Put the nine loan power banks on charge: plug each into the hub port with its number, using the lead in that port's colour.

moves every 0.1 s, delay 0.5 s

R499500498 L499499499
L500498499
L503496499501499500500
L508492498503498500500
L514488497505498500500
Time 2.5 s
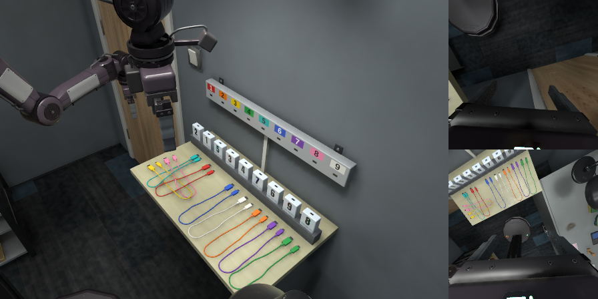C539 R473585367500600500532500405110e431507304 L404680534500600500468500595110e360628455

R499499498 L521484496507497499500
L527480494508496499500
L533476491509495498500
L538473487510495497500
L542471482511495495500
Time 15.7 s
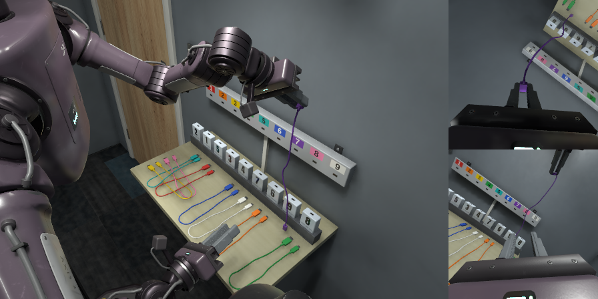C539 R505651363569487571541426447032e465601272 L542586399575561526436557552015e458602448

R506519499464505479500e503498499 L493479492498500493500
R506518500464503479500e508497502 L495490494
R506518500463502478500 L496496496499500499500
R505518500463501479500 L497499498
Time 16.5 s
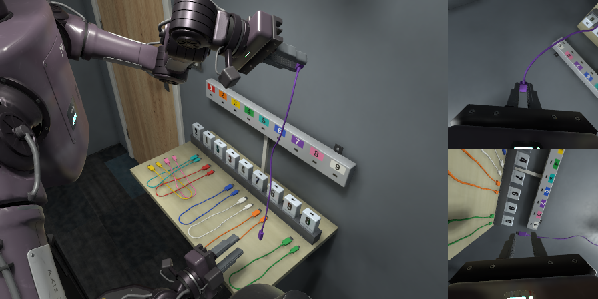C539 R510668363574502567467414539032e458607273 L536563391588542522453575547015e464590450

R503513500471496485500
R503510500478497489500 L498500501
R501507500485497493500
R500503500492498496500
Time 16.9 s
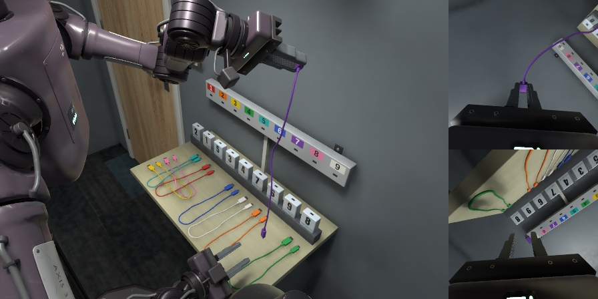C539 R513677362575516564446461574032e460607274 L536563390588541522453575547015e464590450

hold
hold
hold
hold
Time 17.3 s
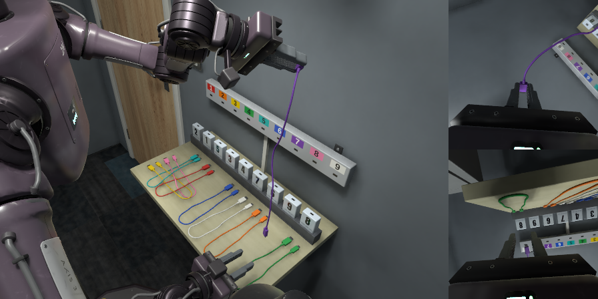C539 R515681362576523561438495578032e463606275 L536563391588542522453575547015e464590450

hold
hold
hold
hold
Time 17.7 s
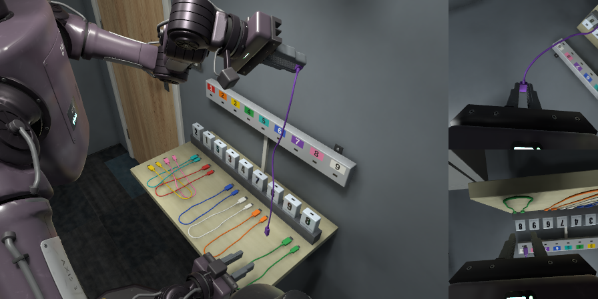C539 R515682362575524561437500578032e463606275 L536563390588541522453575547015e464590450

hold
hold
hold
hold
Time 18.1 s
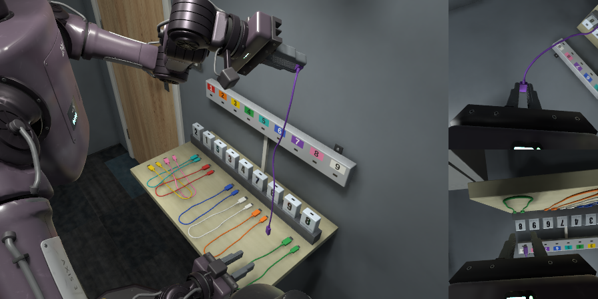C539 R515682362575524561437500578032e463606275 L536563390588542522453575547015e464590450

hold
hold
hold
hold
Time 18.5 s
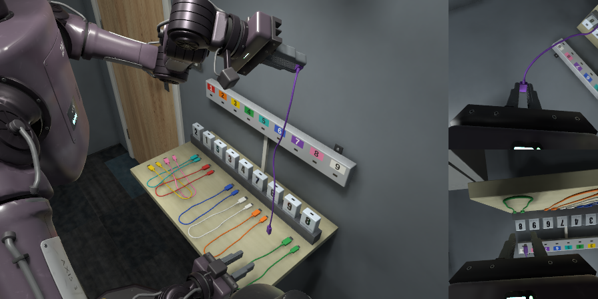C539 R515682362575524561437500578032e463606275 L536563390588542522453575547015e464590450

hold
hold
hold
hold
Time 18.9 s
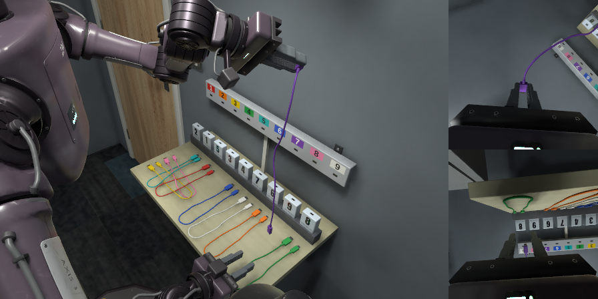C539 R515682362575524561437500578032e463606275 L536563390588542522453575547015e464590450

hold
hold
R501496503498501503500
R504492506496503508500
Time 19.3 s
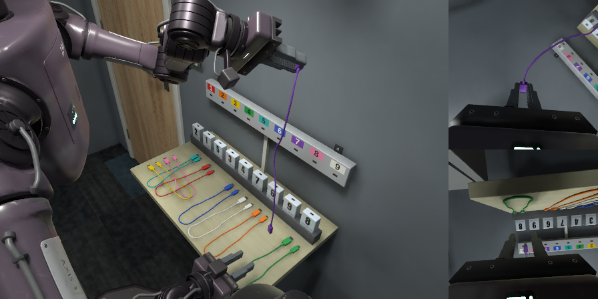C539 R515682362575524561437500578032e463606275 L536563390588542522453575547015e464590450

R507486510493505512500
R508483512491507516500
R510480514489508519500
R511478516487509520500
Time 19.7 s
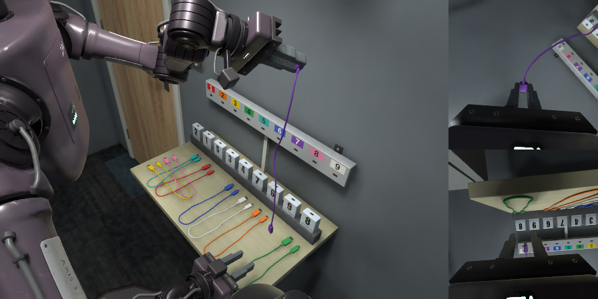C539 R515682362575525561437500578032e463606275 L536563390588542522453575547015e464590450

R513479515488509517500
R515482513490508513500
R516488510494505508500
R514494508
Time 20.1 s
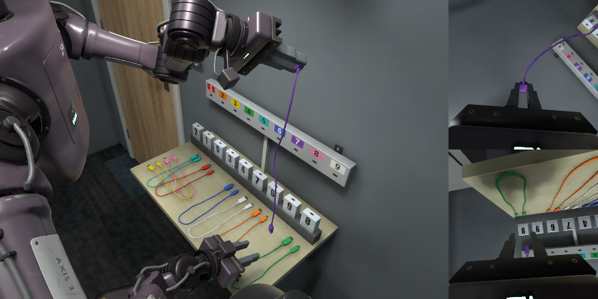C539 R520675367572551548446496584032e468596271 L536563390588541522453575547015e464590450

R508499505
hold
R499500501
hold
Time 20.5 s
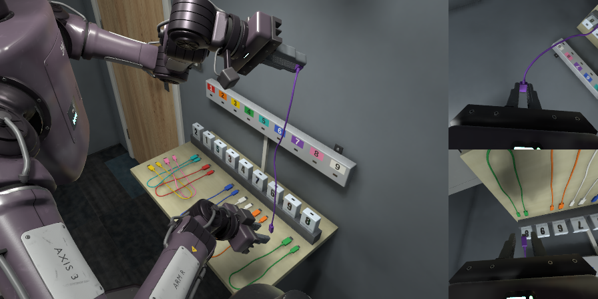C539 R527667373565569532457499590032e474593274 L536564391588542522453575547015e464590450

hold
hold
hold
R498500500
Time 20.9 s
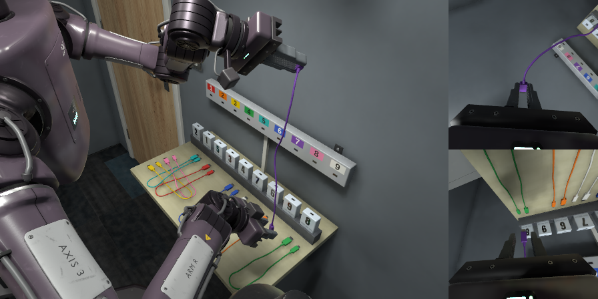C539 R529667374564570531457499590032e475593275 L536563390588541522453575547015e464590450

hold
hold
R498499500
hold
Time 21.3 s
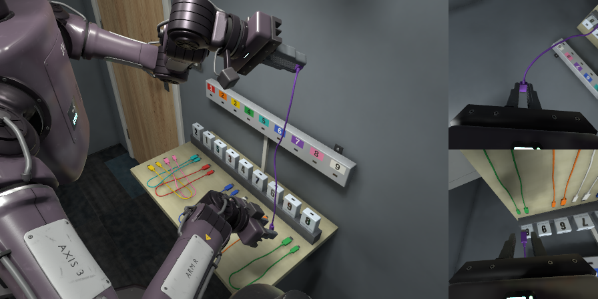C539 R530667374564570531457499590032e475593276 L536563391588542522453575547015e464590450

hold
R501500502500503500500
R503500503499505500500
R504499504499505500500
R503499504500504500500
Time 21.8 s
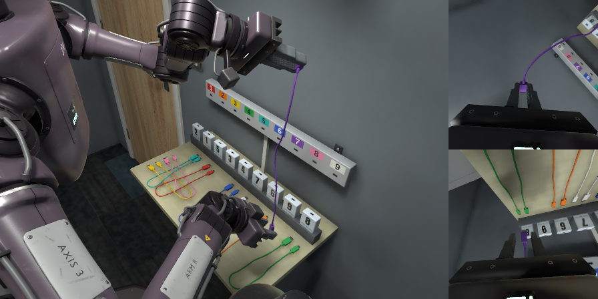C539 R529667374564570531457499590032e475593275 L536563390588542522453575547015e464590450

R501499502
R499499501500501500500
hold
R499500501500500500468
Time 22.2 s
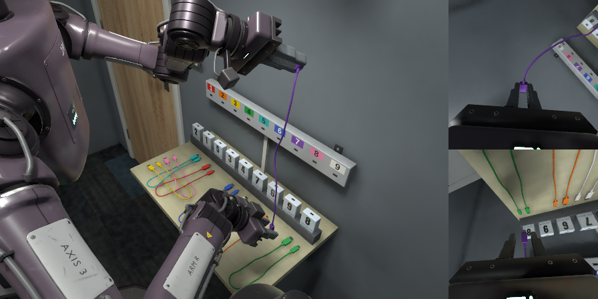C539 R531667374566570527462500593032e476595278 L536563390588542522453575547015e464590450

hold
R499499501
hold
hold
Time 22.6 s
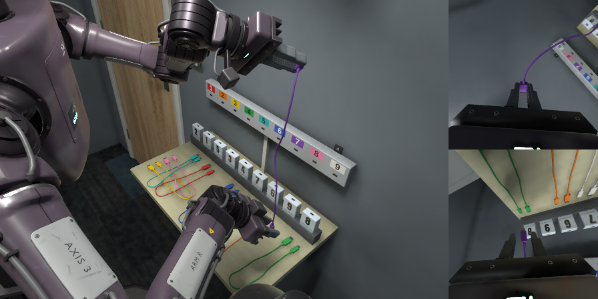C539 R531667375566571526464499593032e476595278 L536563391588542522453575547015e464590450

hold
hold
hold
hold
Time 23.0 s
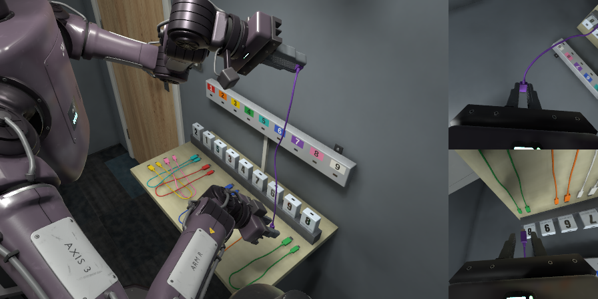C539 R532667375566571526464499593022e476596279 L536563390588542522453575547015e464590450

hold
L498501508502503498500
L499504517505507496500
L500505528508510494500
R497498502 L500505536511513491500
R494494505501501499500 L500505543515515488500
R490490508502502499500 L499504548518515486500
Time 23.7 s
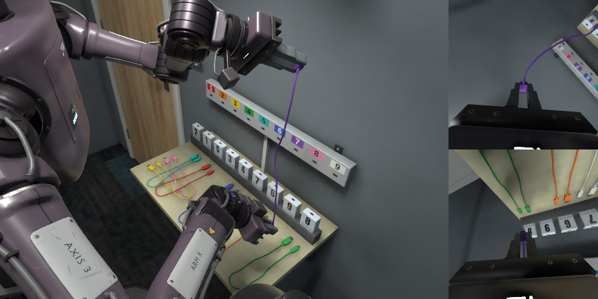C539 R532667375566571526464499593011e476596279 L536563390588542522453575547015e464590450

R481489515505503498500 L496504550521514486500e441508553
R473490523507504497500e509504514 L492504551524513488500e439493553
R468490534508504497500 L487504552528511495500e443483545
R470490542507501497500 L482505550531510501500e451471538
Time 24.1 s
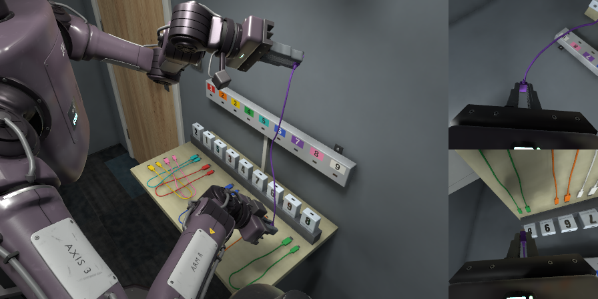C539 R531667375566570526464499593011e476596279 L537566403595529511471571564015e449601469

R480493547502495499500 L479505543531509508500e467460532
R492495551497490501500 L477504537530507514500e484459523
R502497553494486502500 L477503532527506516500e493464515
R509499553492482503500 L479502527523506515500
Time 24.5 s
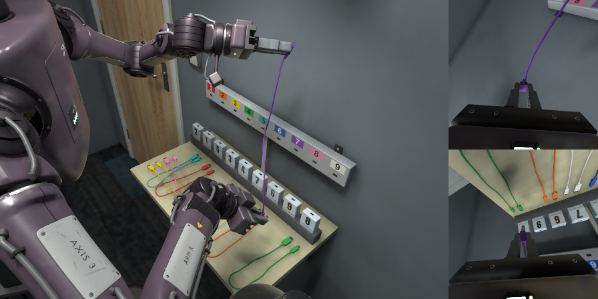C539 R522663383569566528469492595011e480597284 L535568425599510497498547588015e423599491

R514502550492482503500 L483501520518505512500
R517504546493484503500 L488501514512504508500
R520508538496489502500 L493504507507503504500
R522513528499495501500e503500532 L497507501
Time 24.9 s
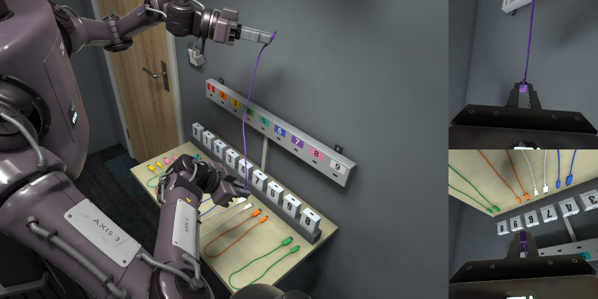C539 R516660402568565534462491592011e483602296 L527570442597522491507508599015e413586501

R518514516500498500500e501500522 L499508497
R511513507 L499508496
R505509501 L498506496
L498505498
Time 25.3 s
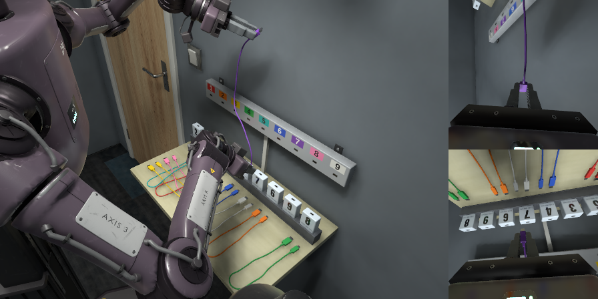C539 R521661425556572541441500581011e481611313 L519571452591541493516483597015e410577504

R500499498 L499503499
hold
hold
L499499498
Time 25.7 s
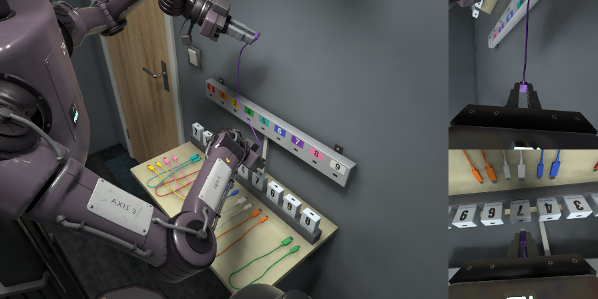C539 R529668435553573543437500577011e482611324 L519575453590543492517481597015e407577504

hold
hold
L499499497
R499499497 L499498496
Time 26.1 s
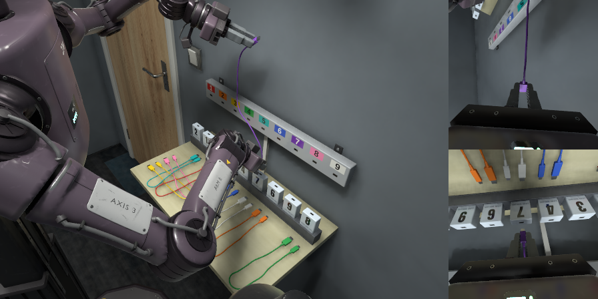C539 R530668435553573543437500577011e482611324 L519576453590542493517481597015e406577504

R500499497 L499498495
hold
hold
hold
L498499499
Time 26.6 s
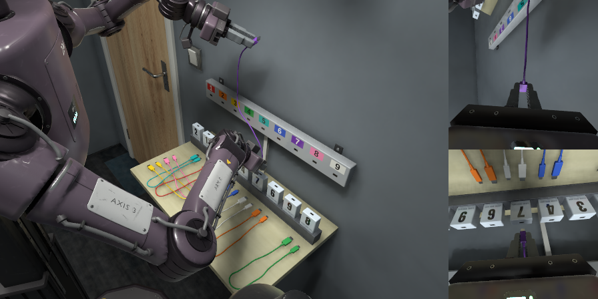C539 R530668434553573543437500577011e482611324 L519576453590543492517481597015e407577504

R498501499501500499500
R498505498502500497500
R499507497502500497500
R500505498
R500503498
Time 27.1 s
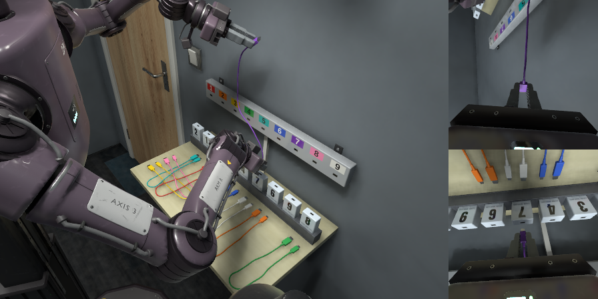C539 R530668434553573543437500577011e482611324 L519576452590543492517481597015e408578504

R499501499501500500500
hold
hold
hold
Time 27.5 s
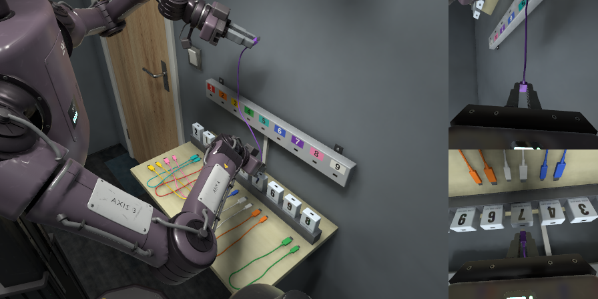C539 R530670434555570545437500577011e482611323 L519576452590543492517481597015e408578504

R499500498
R498502499
R498503499
R499503499
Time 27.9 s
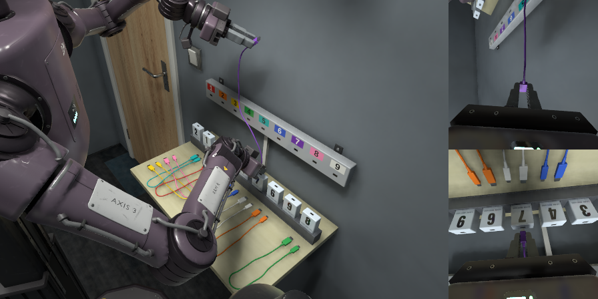C539 R530671434555570545437500577011e482611323 L519576452590543492517481597015e408578504

R499504499
R499506499499500501500
R499508498499500501500
R499509498
R499509498
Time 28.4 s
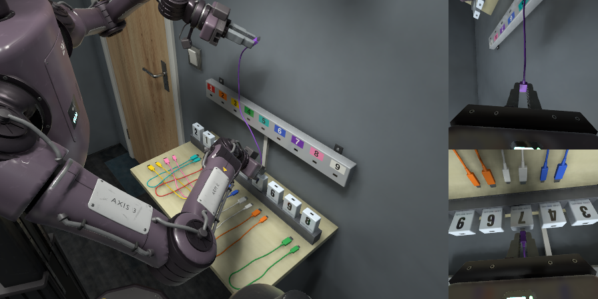C539 R530672434555570545437500578011e482611323 L519576452590542492517481597015e408578504

hold
hold
hold
hold
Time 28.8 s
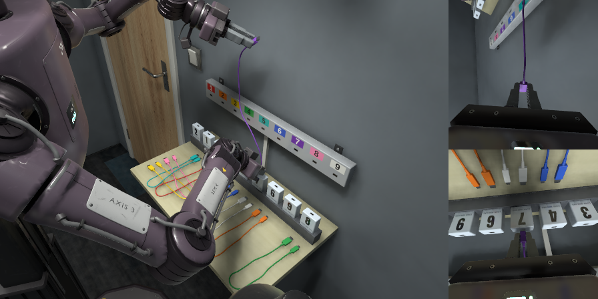C539 R530673434556570545437499578011e482611323 L519576452590542492517481597015e408578504

R499507499
R499509499
R498511498
R498512498
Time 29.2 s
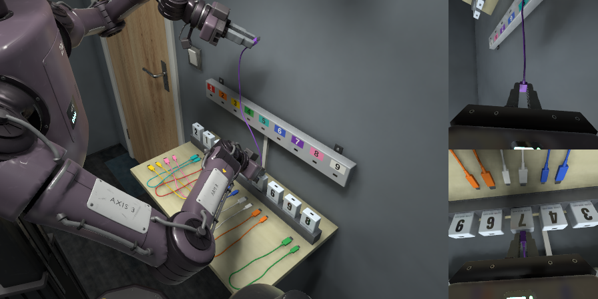C539 R530673434555570545437500578011e482611323 L519576452590543492517481597015e408578504

R499510499
R499506499
R499503499
R499501499
hold
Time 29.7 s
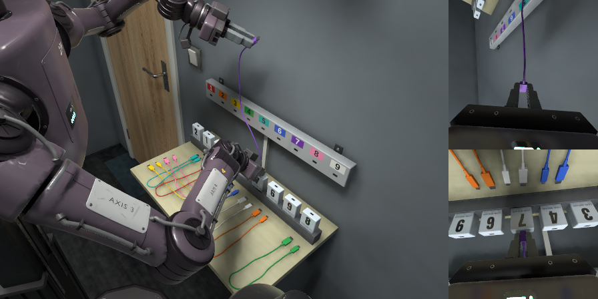C539 R530673434556569545437500578011e482611324 L518576451590542492517481597015e408578504

R498501498
hold
hold
hold
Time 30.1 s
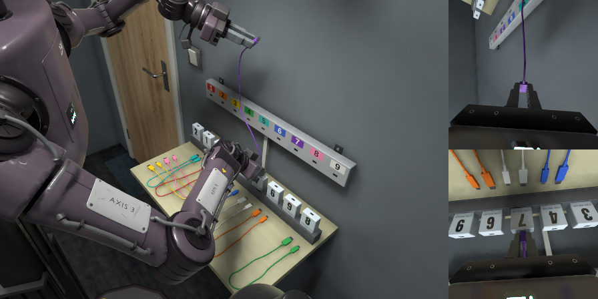C539 R530673434555570545437500578011e482611324 L519576452590543492517481597015e408578504

R499501499500500500513
hold
hold
hold
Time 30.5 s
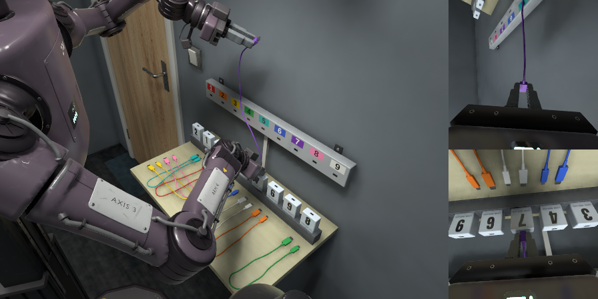C539 R530673434555570545437500578011e482611323 L519576452590542493517481597015e408578504

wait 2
R498497498
R494491494
R489484490
R483474485
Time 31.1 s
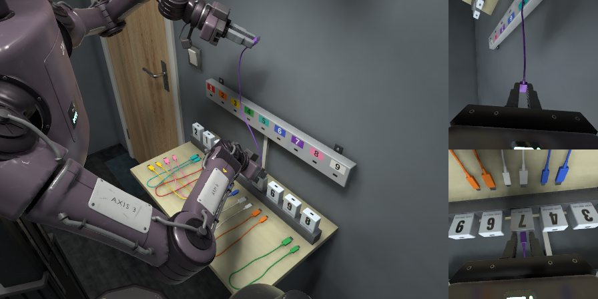C539 R530674434555570545437500578024e482611324 L519576452590543492517481597015e408578504

R478469478
R476477463502500502500
R476490450505500504500 L499500498500499501500
R478499442507500506500 L503507494498497504500
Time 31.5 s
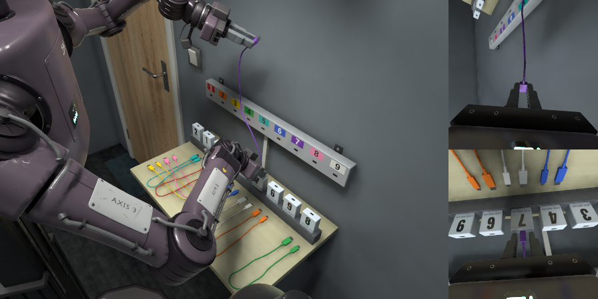C539 R528672433555570545437500578024e482611320 L519576452590542492517481597015e408578504

R480505439507499506512 L508516488495495508500
R483507439507500506500 L513527482492491512500e546505486
R484506439507501507500 L517536479490487516500e554493483
R488504439505502507500 L520542475489483519500e561481477
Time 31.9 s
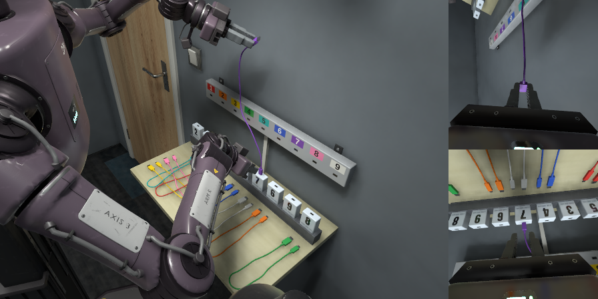C539 R519661421554570546437497578024e480610302 L519576452590543492517481597015e408578504

R493502441504503507500 L520546472489480520500e561470472
R497499448503503506500 L520547472491478519500e556458469
R500498455502503505500 L519547474492477519500e552459460
R501498465501503504500 L519547475493475518500e548466449
